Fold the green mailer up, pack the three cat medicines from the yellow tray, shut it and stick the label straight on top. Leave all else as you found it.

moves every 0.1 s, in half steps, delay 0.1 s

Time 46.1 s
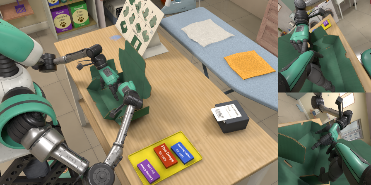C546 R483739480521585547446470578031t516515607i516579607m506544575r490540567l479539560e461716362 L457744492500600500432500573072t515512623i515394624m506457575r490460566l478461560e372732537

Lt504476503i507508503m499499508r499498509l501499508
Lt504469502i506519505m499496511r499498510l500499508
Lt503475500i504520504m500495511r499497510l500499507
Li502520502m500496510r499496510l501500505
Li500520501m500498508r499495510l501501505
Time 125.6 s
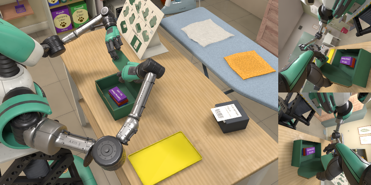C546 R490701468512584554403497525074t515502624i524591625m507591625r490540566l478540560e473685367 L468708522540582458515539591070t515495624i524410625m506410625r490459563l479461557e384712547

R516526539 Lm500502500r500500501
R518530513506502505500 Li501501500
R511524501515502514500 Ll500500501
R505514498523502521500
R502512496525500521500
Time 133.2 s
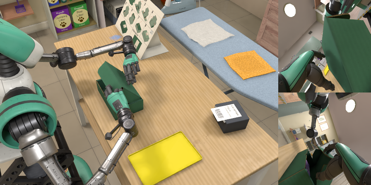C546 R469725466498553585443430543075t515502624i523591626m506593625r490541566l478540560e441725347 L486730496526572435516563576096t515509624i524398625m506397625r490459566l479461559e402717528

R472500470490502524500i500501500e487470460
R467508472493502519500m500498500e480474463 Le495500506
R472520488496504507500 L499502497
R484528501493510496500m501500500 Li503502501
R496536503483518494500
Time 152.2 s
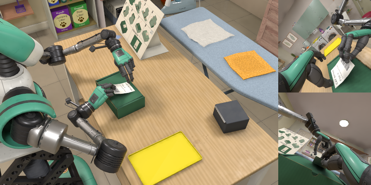C546 R463732484563541566536409521000t515543624i523553625m506554625r490543556l478541551e471709380 L479721494527592472459537583074t515498625i524409625m506409625r490460566l478461560e385722540

R500500496500496500500 L524506443
R500500496 L519512453
L509524478
R500500500 L500534496
L497540501
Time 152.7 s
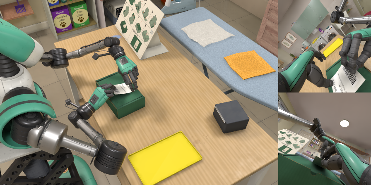C546 R462731483561541568536409522000t515543624i523553625m506554625r490543556l478541551e471709379 L484725484527592472459537583074t515498625i524409625m506409625r490460566l478461560e389723535

L497540501
L500534500
L500524500
L500524500
hold
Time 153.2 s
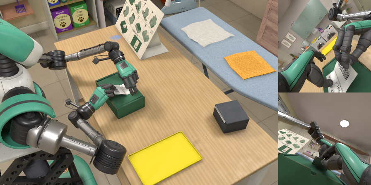C546 R462732484562541567536409522000t515543624i523553625m506553625r490543556l478541551e471709379 L483731484527592473459537584072t514496625i524409625m506409625r490460566l478461560e387725534

hold
Lt501503500
Rt501513495i499493497m500492496
Rt500504499i500498499m500497499 Lt502504499
Rt500499500i500501500m500501500
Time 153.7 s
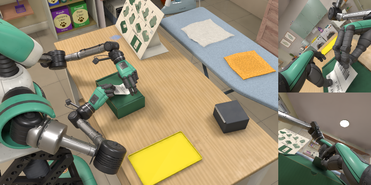C546 R462732483562541567536409522000t515543624i523553625m506553625r490543556l478541551e471709379 L483731484527593474459536584072t514496625i524409625m506409625r490460566l478461560e387725535

Rt500499500i500502500m499502500 Lt502505500
Rt500498500i500502500m500502500 Lt502505500
Rt500498500i500503500m500503500
Rt500493499i500506500m500506500r500499501l500499501 Lt502506500
Rt501492499m500505500r500499502l501498503 Lt503506500
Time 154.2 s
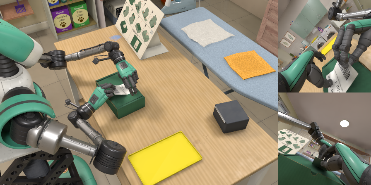C546 R462731483561541568536409522003t514539625i523556625m506556625r490543556l478541551e471709379 L483731484527593474459536584072t514496624i524409625m506409625r490460566l478461560e387725535

Rt501492499r500498506l500498505
Rt501495499r500499504
Rr500497504 Lt503507500
Rr500498503l501500502
Rt501502500r500499503
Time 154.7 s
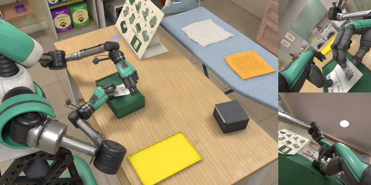C546 R462732483561541568536409522017t515529624i524561625m506560625r490540562l478539556e471709379 L483731484527593474459536584072t515496624i524409625m506409625r490460566l478461560e387725535

Rr500500502l501500502 Lt503507500
Rt501503500r500500502l500500502 Lt503508500
Rt501503500r500501502
Rt501503500
Rt501503500l500500501
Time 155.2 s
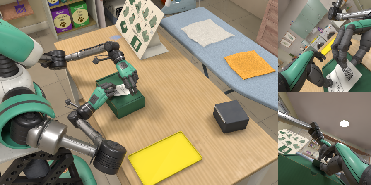C546 R462731483561541568536409522015t515531624i524561625m506560625r490540565l479539559e471709379 L483731484527593474459536584073t514497625i524409625m506409625r490460566l478461560e387725535

R504500502 Lt504508499
hold
Lt504509499
hold
Rt500500501
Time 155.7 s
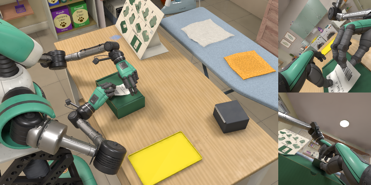C546 R462731483561541568536409522012t515534624i524561625m506560625r490540566l478539560e471709379 L483731484527593474459536584073t515497625i524409625m506409625r490460566l478461560e388725535

Lt504509499
R498502499t500493501i500506500m500507500
R488502492t500491500
R478500487t500491500
R468496479t500497499
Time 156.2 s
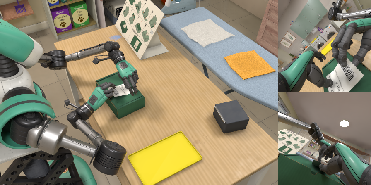C546 R461732482561541568536409522024t515527625i524566625m506566625r490540566l478539560e470709378 L483731484527593474459536584073t515497625i524409625m506409625r490460566l478461560e388725535

R477494466e498496481 L498512499t504510499
R501496445t500501499e497478447 L497496496
R529496429t500501500e493460416 L483488489
R549498424e483450400 L462486477
R559498427 L455496473t499496500
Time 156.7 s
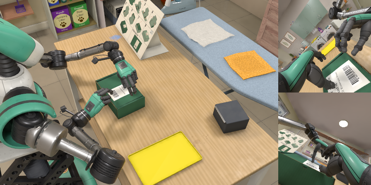C546 R460731470561541568536409522026t515526624i524567625m506567625r490540566l478539560e469706369 L481730483527592473459536584082t518506624i524409625m506409625r490460566l478461560e387725535

R565498428e454452390 L471512481t497492501
R566500426e440456392 L490524493
R561502419 L499524497
R555502416 L500522500t499497500
R551502416 Lt499497500
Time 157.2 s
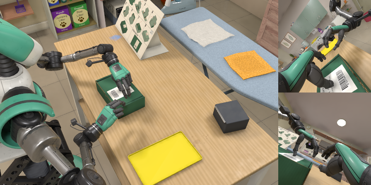C546 R475730450561541568535409522026t515526624i524567625m506567625r490540566l478539560e457694342 L476731480527592473459537583076t515500624i524409625m506409625r490460566l478461560e382728536

R541502436 L504512497t500497500
R523502467 L503494495
L485484486
R502500501 L459482470496500498500
L449496468t501501500
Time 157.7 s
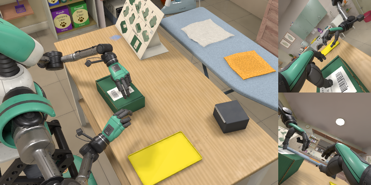C546 R482731440561541568536409522026t515526624i524567625m506567625r490540566l478539560e445687331 L474729478527592473459536584073t514497624i524409625m506409625r490460566l478461560e382728536

L463514479
L486522493
L500524500
L502516501
hold
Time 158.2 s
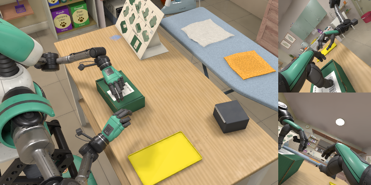C546 R482730440561541568536409522026t515526624i524567625m506567625r490540566l478539560e446687331 L467731474527592472459537583073t516497624i524409625m506409625r490460566l478461560e376730536

L501500503t499501500
L500472509t500502500
L487452534t500503500
L468450569t500501500
L451462594
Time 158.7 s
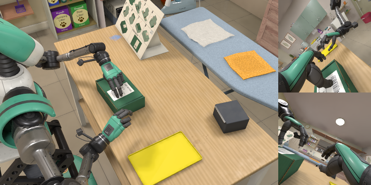C546 R482730440561541568536409522026t515526624i524567625m506567625r490540566l478539560e446687331 L466726479527592473459537583074t515498624i524409625m506409625r490460566l478461560e376728538

L446468603
L448468604
L451470603
L449470602
L448470604
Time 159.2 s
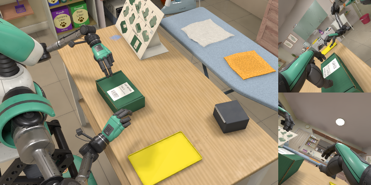C546 R482730440561541568536409522026t515526624i524567625m506567625r490540566l478539560e446687331 L453718504527592472459537583074t515498624i524409625m506409625r490460566l478461560e362723547

L458474584
L478486545500500500500
hold
hold
hold
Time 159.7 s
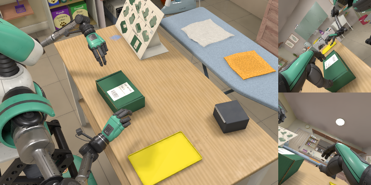C546 R482730440561541568536409522026t515526624i524567625m506567625r490540566l478539560e446687331 L446714517528592472459537583074t515498624i524409625m506409625r490460566l478461560e354719551

hold
L499500502
R498498499 L499500502
R498498499 L499500502
hold
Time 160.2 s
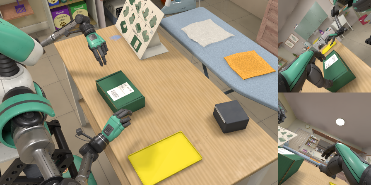C546 R482730440561541568536409522026t515526624i524567625m506567625r490540566l478539560e445687331 L446714517527592472459537583074t515498624i524409625m506409625r490460566l478461560e354719551

hold
hold
hold
hold
hold
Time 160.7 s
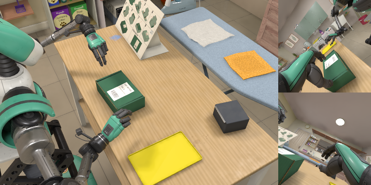C546 R482730440561541568536409522026t515526624i524567625m506567625r490540566l478539560e445687331 L446714517527592472459537583074t515498624i524409625m506409625r490460566l478461560e354719551

hold
hold
hold
hold
hold
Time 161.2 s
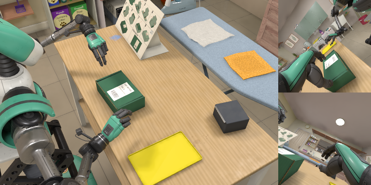C546 R482730440561541568536409522026t515526624i524567625m506567625r490540566l478539560e445687331 L446714517527592472459537583074t515498624i524409625m506409625r490460566l478461560e354719551

done
